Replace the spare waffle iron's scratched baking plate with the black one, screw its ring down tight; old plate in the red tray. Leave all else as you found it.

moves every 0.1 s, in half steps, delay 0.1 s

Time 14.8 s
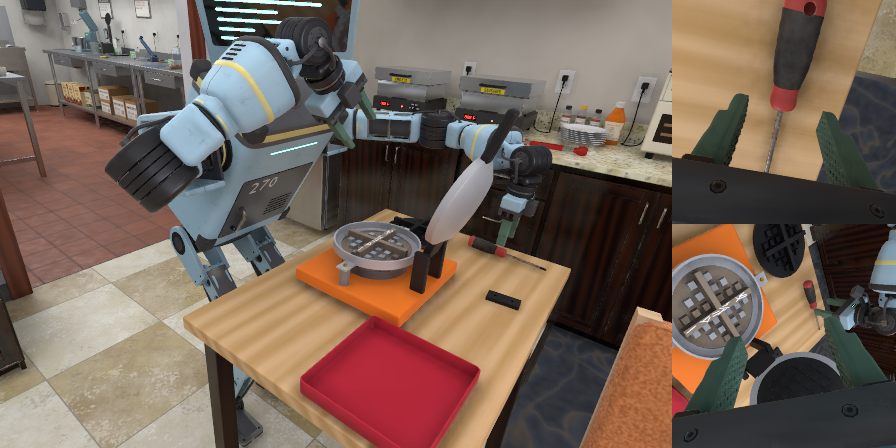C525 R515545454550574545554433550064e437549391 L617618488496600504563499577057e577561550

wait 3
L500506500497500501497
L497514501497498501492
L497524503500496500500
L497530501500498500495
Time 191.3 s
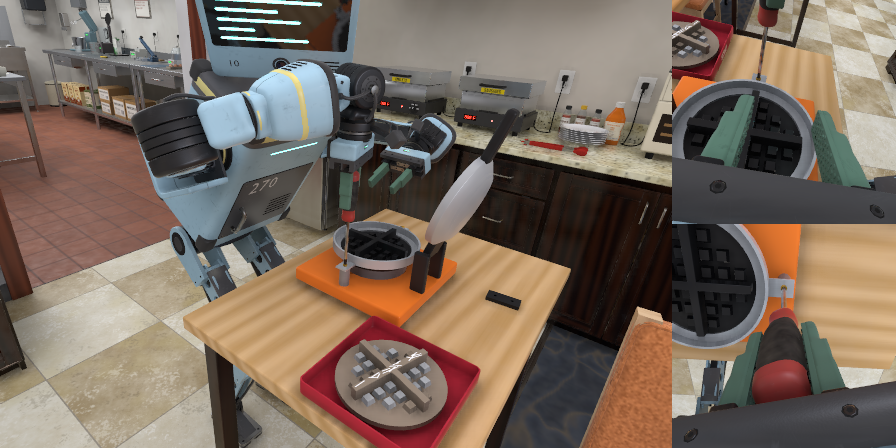C525 R510576433498600502445501417029e444537395 L530580470442539429423500563049e579576582

R500514500502620501500e487486501
R502514501502618501500e489486502
R502514501504618501500e488482504
R502514501504616501500e490488503
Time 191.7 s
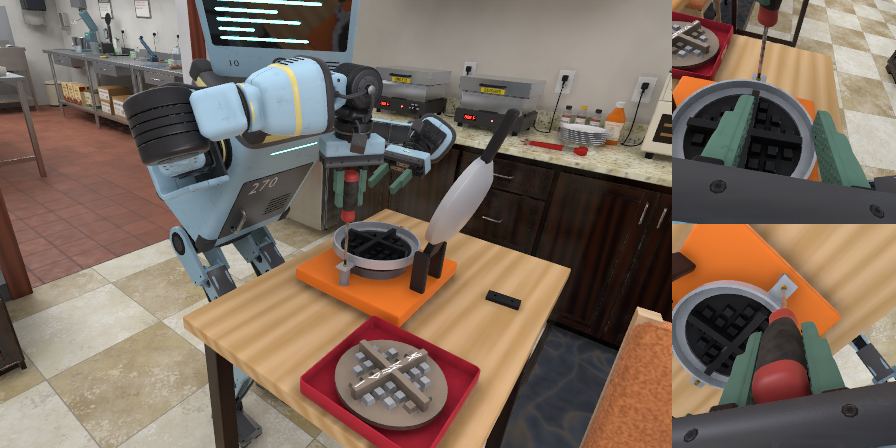C525 R510576433500600503402501480029e442534396 L530580470442539429423500563049e579576582

R502514501502602501500e494496500
R502514501502586501500
R503514499502576501500
R501514498502574501500
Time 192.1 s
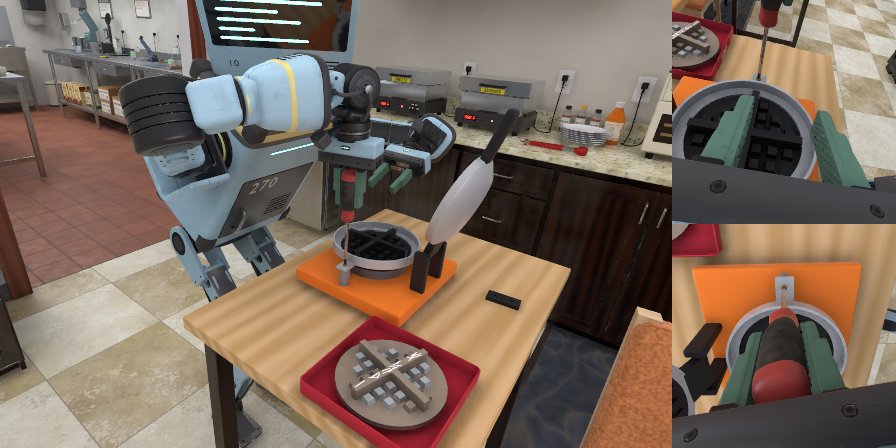C525 R510576433502600502413501550029e440531397 L530580470442539429423500563049e579576582

R500514500502576501500
R501514498502576501500e499504497
R503514499502574501500e501504498
R503514499502574501500
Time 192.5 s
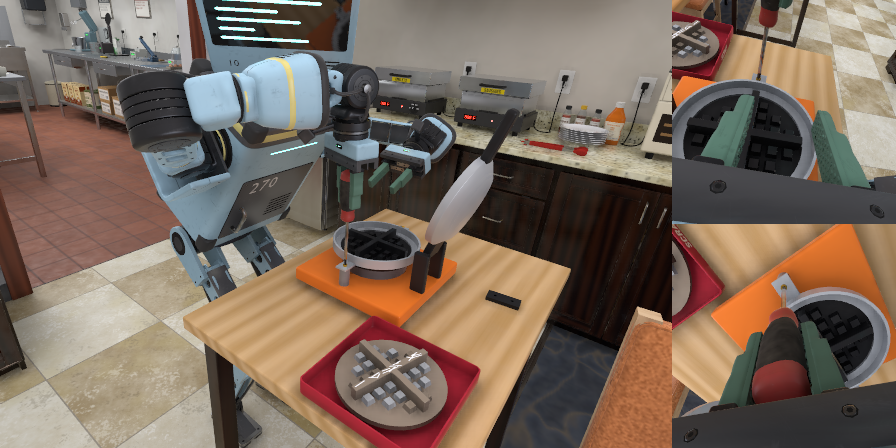C525 R510576433503600501453501588029e440530397 L530580470442539429423500563049e579576582

R501514498502574501500
R501514498500576500500
R501514498500576500500e503508497
R501514498500576500500e507516494
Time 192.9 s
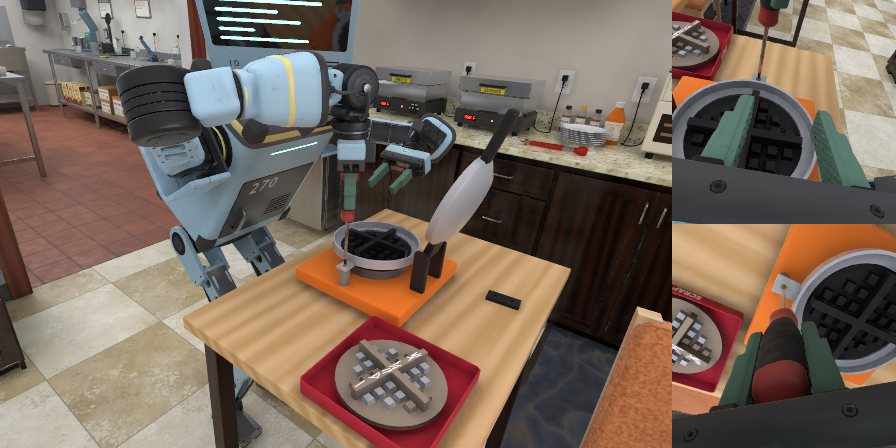C525 R511576433503600499506501600029e439528398 L530580470442539429423500563049e579576582

R501514498502576501500
R501514498502576501500
R501514498500576500500e503504499
R501514498500576500500e505508498
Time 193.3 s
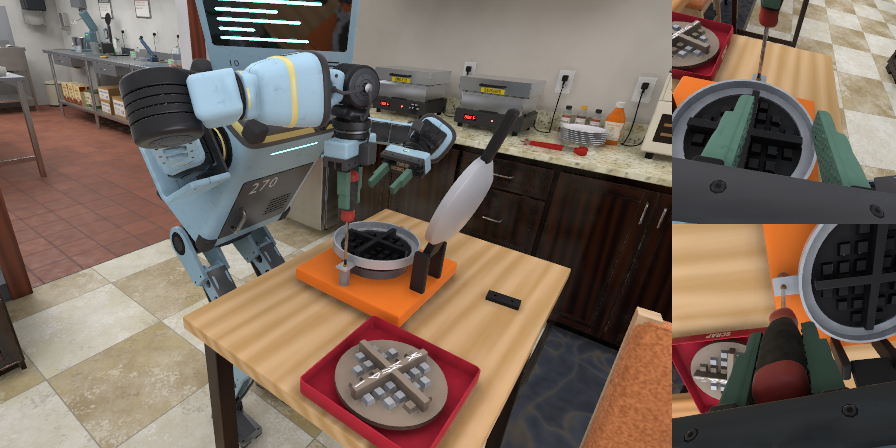C525 R510576432502600498558500582029e440528398 L530580470442539429423500563049e579576582

R500512496502578501500
R500512496502578501500
R499512497500578500500e504504500
R499512497499578502500e507508498
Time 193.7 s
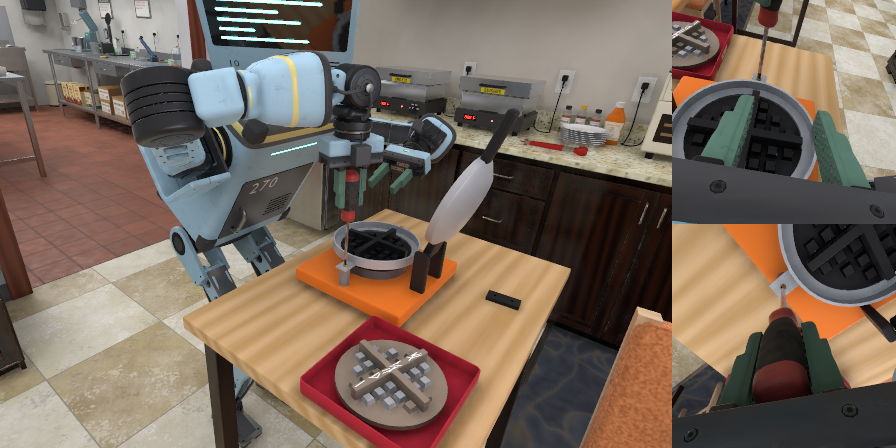C525 R510576432501600497592500539029e441528398 L530580470442539429423500563049e579576582

R499512497501580503500
R499512497502580501500
R499512497500580500500
R499512497499576502500
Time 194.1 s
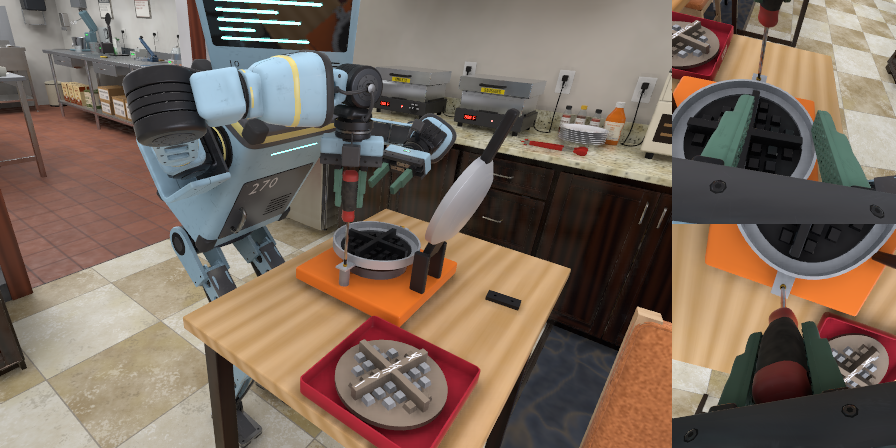C525 R510576432500600497598500479031e441527399 L530580470442539429423500563049e579576582

R501512498501550503500
hold
R500510500500508500500
hold
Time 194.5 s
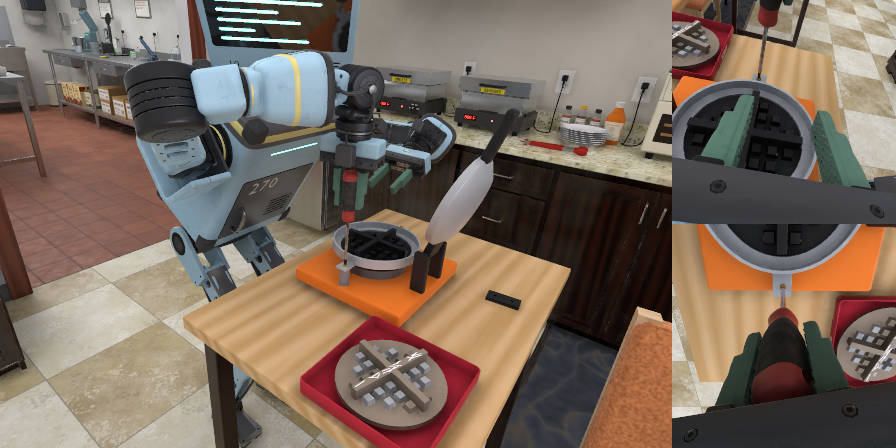C525 R510577432499600497592500460032e441526399 L530580470442539429423500563049e579576582

hold
R501508498500496500500
R501504498500488500500e500500500
R501502498499482502500
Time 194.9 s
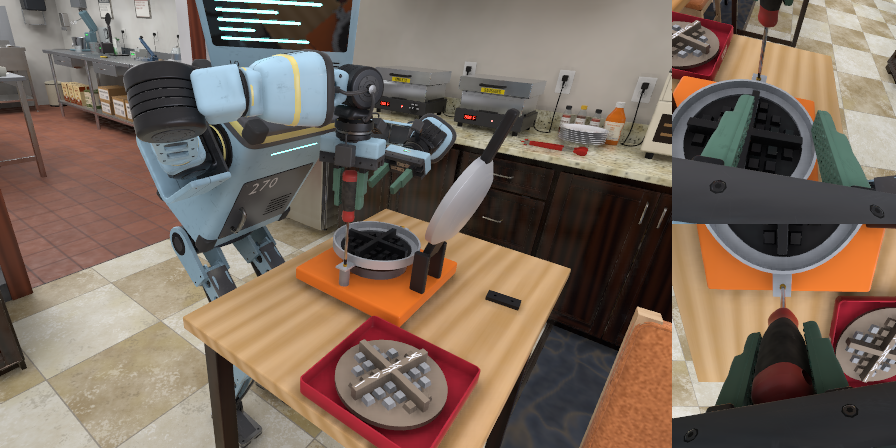C525 R510577432499600497592500462032e441527399 L530580470442539429423500563049e579576582

R500500500499482502500
R500500500500488500500
R498500499
hold
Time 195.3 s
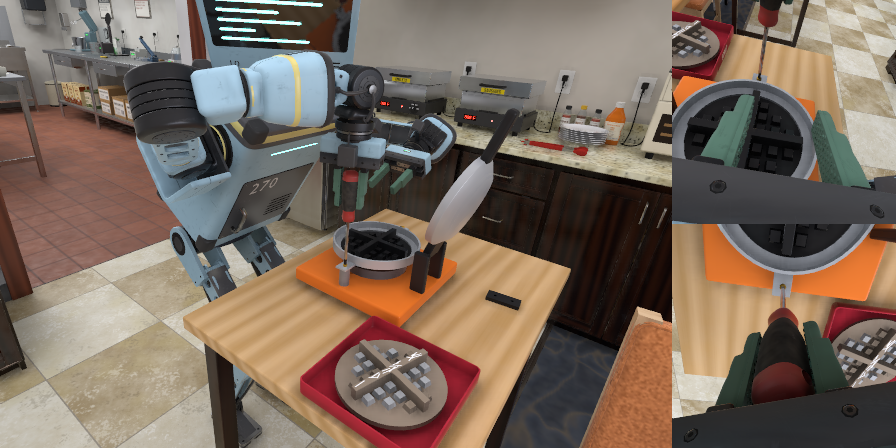C525 R510577432499600497596500472032e441527399 L530580470442539429423500563049e579576582

hold
R500496500 L506500507
R500492500 L515500516
R500488500 L528500532
